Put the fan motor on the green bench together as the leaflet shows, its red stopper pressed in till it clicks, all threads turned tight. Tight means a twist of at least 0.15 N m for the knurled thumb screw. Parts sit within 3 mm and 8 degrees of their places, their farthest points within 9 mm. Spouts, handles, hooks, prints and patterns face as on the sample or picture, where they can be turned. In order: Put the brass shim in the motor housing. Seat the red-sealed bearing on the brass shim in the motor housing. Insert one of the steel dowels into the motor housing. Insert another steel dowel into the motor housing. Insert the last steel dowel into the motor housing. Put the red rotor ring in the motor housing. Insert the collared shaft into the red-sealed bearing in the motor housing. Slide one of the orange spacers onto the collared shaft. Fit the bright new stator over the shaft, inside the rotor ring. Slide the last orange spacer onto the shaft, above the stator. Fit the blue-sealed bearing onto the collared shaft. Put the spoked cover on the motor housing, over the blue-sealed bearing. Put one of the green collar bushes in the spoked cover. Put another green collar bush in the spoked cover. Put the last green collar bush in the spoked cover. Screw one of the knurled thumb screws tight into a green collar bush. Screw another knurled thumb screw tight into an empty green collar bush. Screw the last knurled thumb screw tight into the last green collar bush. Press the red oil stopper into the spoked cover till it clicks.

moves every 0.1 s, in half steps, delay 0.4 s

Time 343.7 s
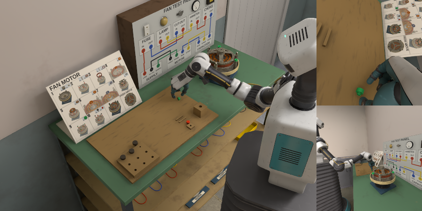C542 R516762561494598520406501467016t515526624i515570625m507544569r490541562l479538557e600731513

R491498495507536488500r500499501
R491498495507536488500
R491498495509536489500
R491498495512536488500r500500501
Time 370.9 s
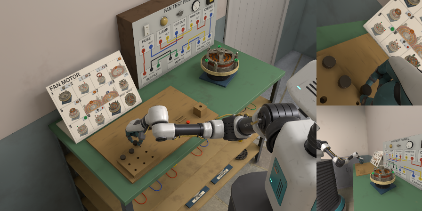C542 R465762484496600502411495545008t515531624i515564625m507544566r490541558l479540553e568733471

R483430551498466499500r500501499l500501499
R482432560498462499500
R482434560500464500500
R481434558500464500500
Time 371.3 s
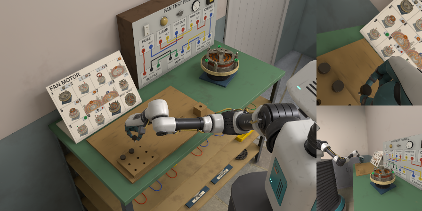C542 R464753485495600503410495542008t515531624i515564625m507545563r490541557l479541552e567727477

R482434557500462500500
R482434557500462500500
R483436558500464500500
R483440555500464500500
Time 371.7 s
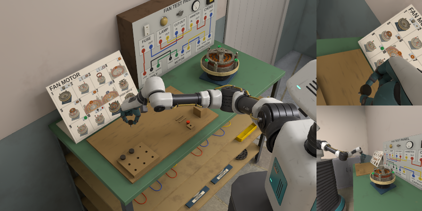C542 R461740497496600501402496519008t515531624i515564625m507545563r490542556l478542551e566708491

R487450544502470501500
R490462527502478501500
R498476515502486501500
hold
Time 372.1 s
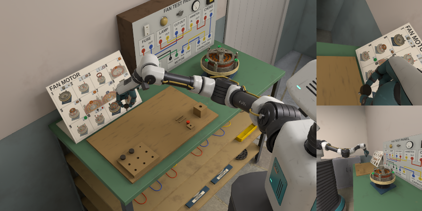C542 R456727509496600500400496493008t515531624i515564625m507545563r490542556l478542551e557701491

hold
hold
hold
hold
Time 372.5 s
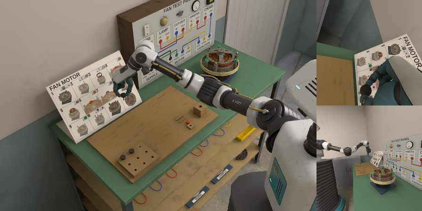C542 R454720516495600499403495476008t515531624i515564625m507545563r490542556l478542551e544698487

Rt502513497r500501500
hold
hold
B500499499
B499495495
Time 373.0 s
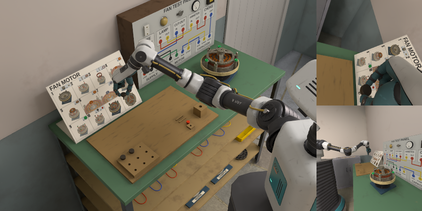C542 R454719516495600499403495476008t515531624i515564625m507545563r490542556l478542551e544698486

R504496498 B497489489
B496483483
B495478477
B493473471
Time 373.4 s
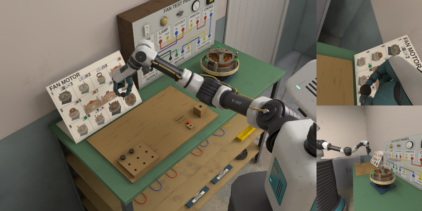C542 R454719516495600499403495476008t516531624i515564625m507545563r490543556l478542551e544698487

B492469467
B491466464
B490462460
B489459457
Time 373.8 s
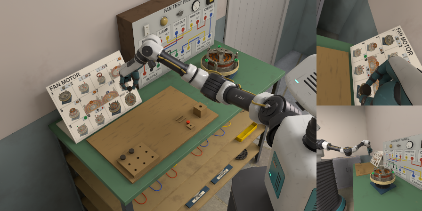C542 R462720529495600500402495480008t516531624i515564625m507545563r490543556l478542551e551698495

B489457455
B488457454
B488456453
B488456453
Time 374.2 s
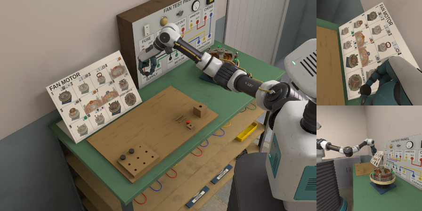C542 R482720557495600500401495491008t516531624i515564625m507545563r490543556l478542551e567698514

B488457454
B488459456
B490461459
B491464462
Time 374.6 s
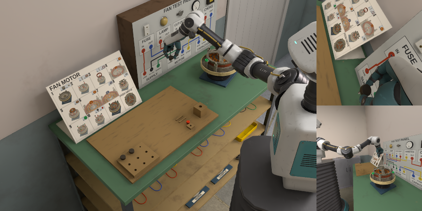C542 R508720586495600501400495503008t516531624i515564625m507545563r490543556l478542551e590698535

B492468466
B493473471
B494477475
B495482480
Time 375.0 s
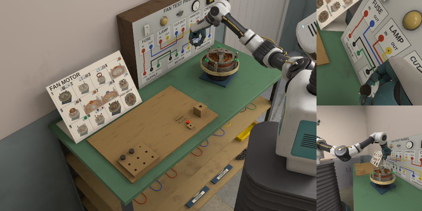C542 R545720616495600501402495518008t516531624i515564625m507545563r490543556l478542551e616698552

B497487487
B498493493
hold
hold
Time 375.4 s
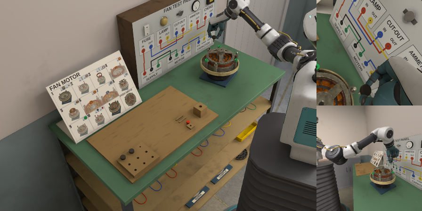C542 R569720632496600502404495527008t516531624i515564625m507545563r490543556l478542551e634698561

hold
hold
hold
hold
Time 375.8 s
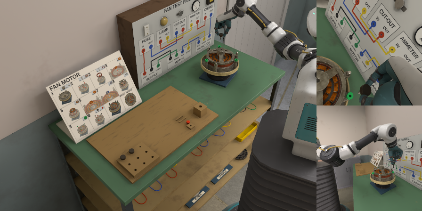C542 R577720636496600502404495529008t516531624i515564625m507545563r490543556l478542551e640698564

hold
hold
R500508493
R500520493
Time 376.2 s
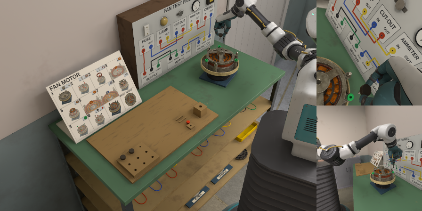C542 R577720636496600502404495529008t516531624i515564625m507545563r490543556l478542551e639698564

R500526496
R502524497
R500514496
hold
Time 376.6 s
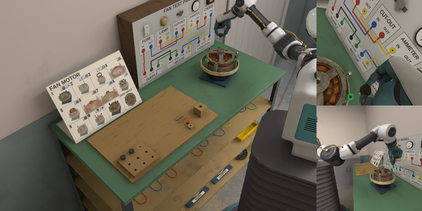C542 R577720636496600502404495529008t516531624i515564625m507545563r490543556l478542551e639698564

R500496496
hold
R502496497
R502498497
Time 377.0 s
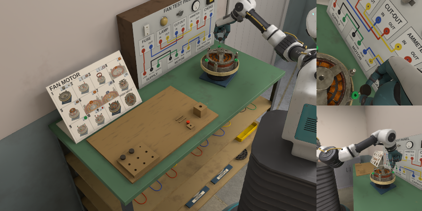C542 R577726635496600502404495529008t516531624i515564625m507545563r490543556l478542551e641700563

R501502498499500497500
R501506498498500496500
R498508499499498494500
R499508497499498494500
R499508497t501514496
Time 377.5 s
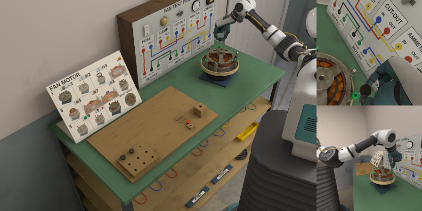C542 R577726635496600502404496529008t516531624i515564625m507545563r490543556l478542551e641700563

R500508496
R502508497
R502506497
R500508496
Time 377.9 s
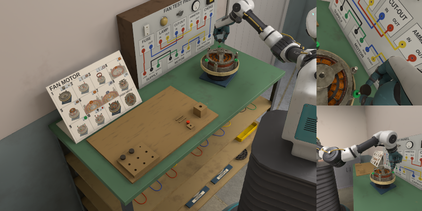C542 R576728636499600501404499528008t516531624i515564625m507545563r490543556l478542551e637701563

R500508496
R502508497
R502508497498500499500
R500508496
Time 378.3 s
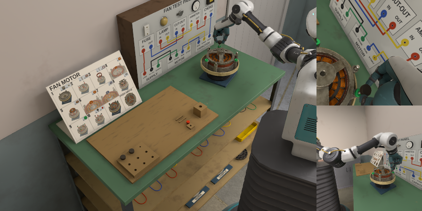C542 R576731636500600500404499528008t516531624i515564625m507545563r490543556l478542551e636702562

R500504496
R502502497
R502502497
hold
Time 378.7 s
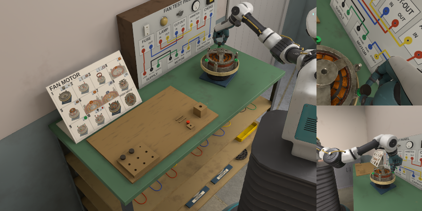C542 R576734636500600500404500528008t516531624i515564625m507545563r490543556l478542551e636702562

hold
R501496498
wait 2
R500498496t500514496i502488497
R500496496
hold
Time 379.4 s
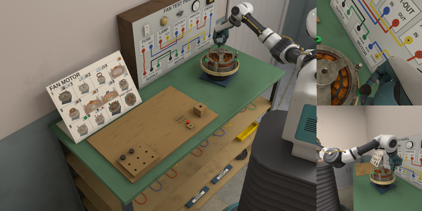C542 R576734636500600500404500528008t516531624i515564625m507545563r490543556l478542551e635702562

hold
hold
hold
hold
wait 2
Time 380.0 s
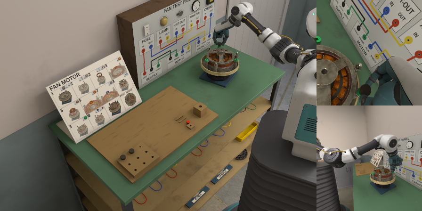C542 R576734636500600500404500528008t516531624i516564625m507545563r490543556l478542551e636702562

Rt500512496i501489497
Rt500505499i501495499
Rt500499500i500501500
Rt500497500i500503500
Rt500497500i500503500
hold
Rt500498500m500500502r500499501l500499501
R509494494m500499505r500500503
R515494491t499498500m499500506r500499504l500499504
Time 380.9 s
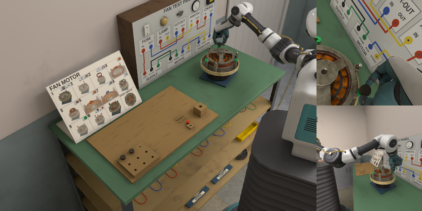C542 R576734636500600500404500528011t516529624i516565625m507545563r490543556l478542551e636702562

R518496497i499501500m499500506r500499503
R516496505m500500505r500499502
R520496510i500496499m500500502r500500502l501498503
R521496508i500495499m500500502r500500502
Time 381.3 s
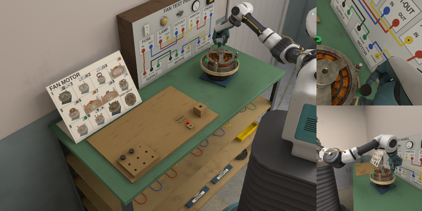C542 R577734636500600499404500528015t516526624i516568625m507544567r490543558l478541552e636702562

R506496513i500493499r500500502l501499502
R486496519r500500502l500500501
R462498512l500501501
R454498498i500501500m500500501r500500502l500500501
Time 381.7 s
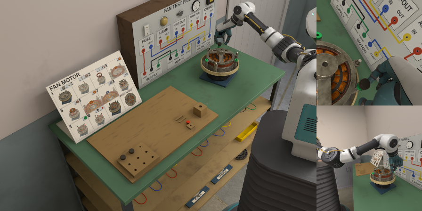C542 R580734637500600499404500528018t515525624i515573626m506544572r490542561l478539556e638701562

R472496488l500500502
R497494482m500500501r500499501
R507494476r500499501
R504496474t503502500
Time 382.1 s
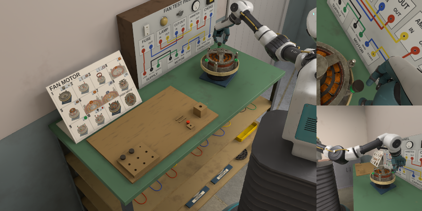C542 R576734640500600499404500528015t515525624i515566625m506544573r490542564l478539558e629699563

R497496475t504502500
R489496477
R482496480t505504499
R479496485
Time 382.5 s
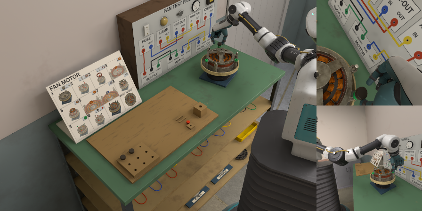C542 R575734638500600500404500528017t512524624i515568625m506544574r490541565l478539559e630701562

R497496482t503507499
R519496477t501508499
R539496479
R543494491t498500500
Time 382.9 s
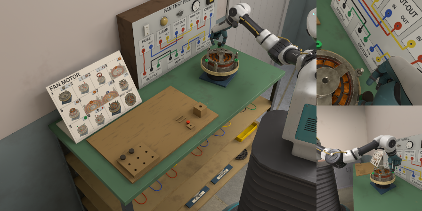C542 R573734634500600500404500528020t516521625i515568625m506544574r490541565l478539560e633704561

R530494504t498498500
R509496512
R498496518t499498500
R501496522i499497500
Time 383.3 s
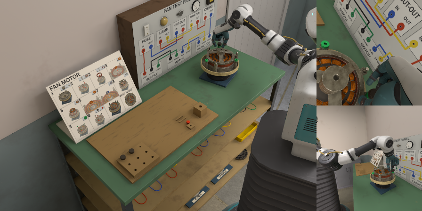C542 R576734631500600500404500528012t518528624i515568625m506544574r490541565l478539560e642704561

R506498520
R514498516i499495499
R520496510
R522496506i500493499
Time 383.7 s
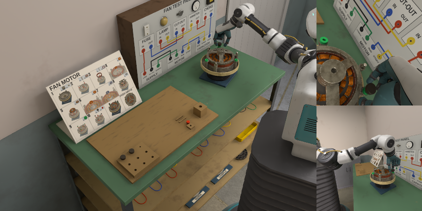C542 R578734633500600499404500528016t516526624i515571626m506544574r490541565l478539560e642703562

R506496513i501492499
R484498518i501492499
R460498511i501497499
R454498498i500502500
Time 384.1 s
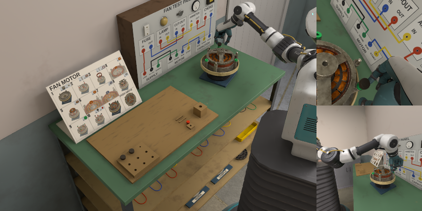C542 R579734637500600499404500528018t515525624i514572626m506544574r490541565l478539560e639701562

R471496489i500503501r500500501
R497496482
R507496476t501502500i500502500
R505496473
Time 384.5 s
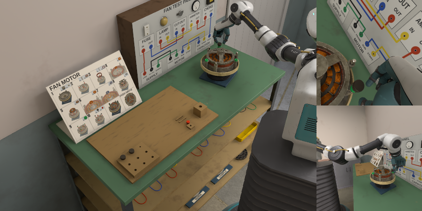C542 R576734640500600499404500528014t515525624i515565625m506544574r490541565l478539560e630699563

R495494474t504502501
R489496477
R484496481t505504500
R481496486t504506499
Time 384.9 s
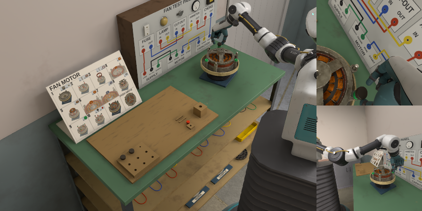C542 R575734638500600500404500528017t512524624i515568625m506544574r490540566l478539560e630701562

R496498483t503507499
R519496477t501508498
R539496479t500506499
R546494491t498500500
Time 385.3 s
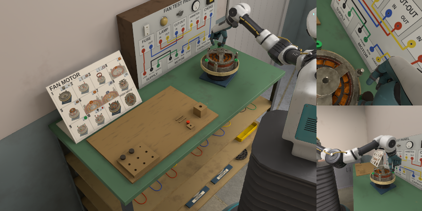C542 R573734634500600500404500528020t516521625i515568625m506544574r490540566l478539560e633704561

R530494504t498497500
R509496512
R497496520t499498500i499498500
R499496521i499497500
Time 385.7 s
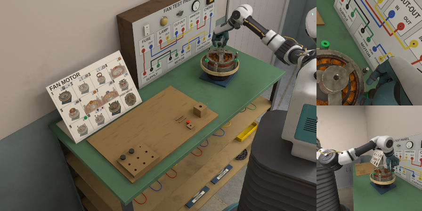C542 R576734631500600500404500528012t517529624i515568625m506544574r490540566l478539560e642704561

R506496520i498496500
R514498516i499495499
R520496510i500494499
R522496506i501493499
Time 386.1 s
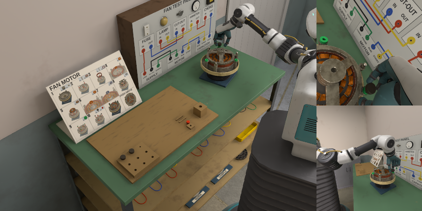C542 R578734633500600499404500528017t516526624i516572626m506544574r490540566l478539560e642703562

R518496502i501492499
hold
Ri501493498
Ri501497499
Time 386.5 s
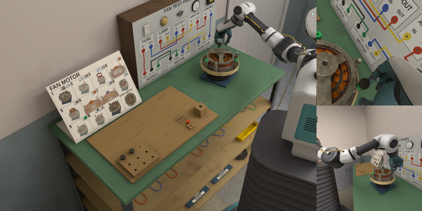C542 R580734637500600499404500528017t515525624i514572626m506544574r490540566l478539560e639701562

hold
Ri501499500
R494496499i500499500
R482496510
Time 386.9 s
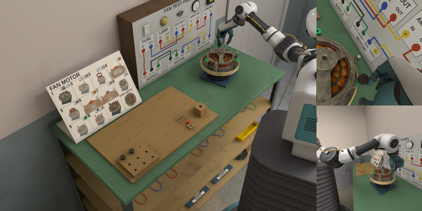C542 R582734638500600500404500528015t515525624i515566625m506544574r490540566l478539560e640701563

R466498514i501500500
R455498505i500502500
R462498493
R486496484i499502500
R504494479
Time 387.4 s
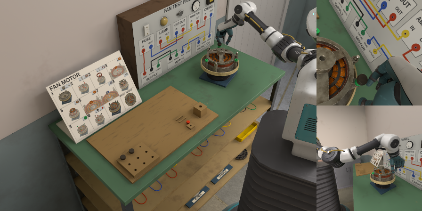C542 R581734639500600500404500529014t515525624i515565625m506544574r490540566l478539560e636700563

R506496475
R500496474t503502500
R492496474t504502500
R486496477
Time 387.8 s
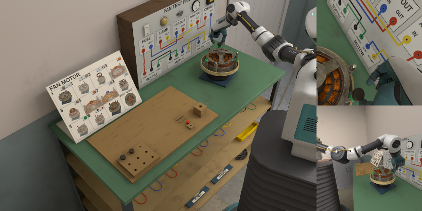C542 R574734640500600499404500528017t513524624i515567625m506544574r490540566l478539560e627700562

R480496483t505505500
R486496484t504507500
R508496479
R531496477t501507499
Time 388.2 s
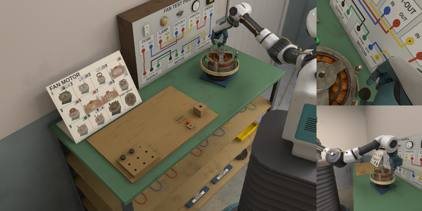C542 R574734636500600500404500528019t512522624i515568625m506544574r490540566l478539560e633703561

R544494485t498501499
R539494498t498498500
R518494509t498497500
R501498514i500499500
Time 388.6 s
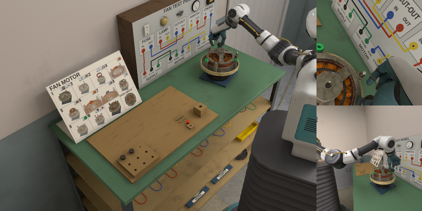C542 R572734632500600500404500528015t518526625i515568625m506544574r490540566l478539560e636705561

R499498521t499499500
R504498521i499497500
R510498518i499496500
R518496513i500495499
